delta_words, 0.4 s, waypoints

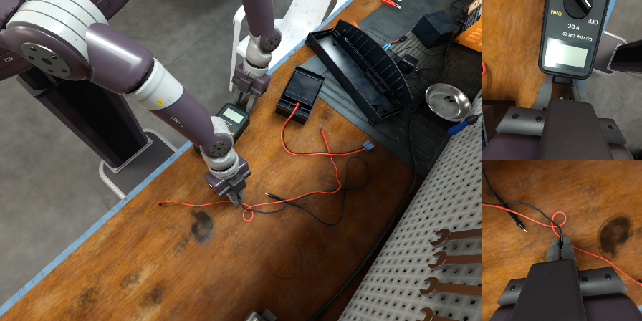R 27 657 176, 24 93 -28, -76 0 -65, 8. L 47 670 468, -19 94 -29, -84 0 54, 36. Camera 693, 6 92 39, 100 -6 0

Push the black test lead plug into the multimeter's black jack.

R left 16 up 61 away 32 ccw 6 close 8 L right 0 tipaway 0 close 35
